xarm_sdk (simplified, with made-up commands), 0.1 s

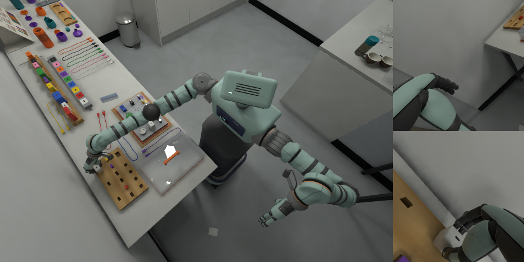R 770 -324 53, 0 0 -100, 100 1 0, 27, tips 13 17 104, 20 57 105, 6 56 105. L 352 371 306, 0 0 -100, -100 0 0, 81, tips 13 10 103, 18 -89 104, 3 -90 105. Base. Camera 596 174 1019, -34 -28 -90, -72 69 6
right.set_servo_cartesian([770.5, -324.3, 53.0, -179.9, 0.1, 90.4])
right.set_gripper_position(285)
right.move_thumb(12.6, 17.2, 104.3)
right.move_index(20.1, 57.3, 105.4)
right.move_middle(5.6, 56.3, 105.0)
left.set_servo_cartesian([351.5, 371.1, 305.7, 180.0, -0.2, -89.9])
left.set_gripper_position(850)
left.move_thumb(12.7, 10.4, 103.3)
left.move_index(17.8, -89.1, 104.3)
left.move_middle(3.4, -89.6, 105.2)
base.move(0.0, 0.0, 0.0)

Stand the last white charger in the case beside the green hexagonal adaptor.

right.set_servo_cartesian([770.5, -324.4, 52.8, -179.9, 0.1, 90.4])
right.set_gripper_position(121)
right.move_thumb(12.6, 22.2, 104.3)
right.move_index(20.1, 54.3, 105.4)
right.move_middle(5.6, 55.3, 105.0)
left.set_servo_cartesian([351.6, 370.9, 305.7, 180.0, -0.2, -89.9])
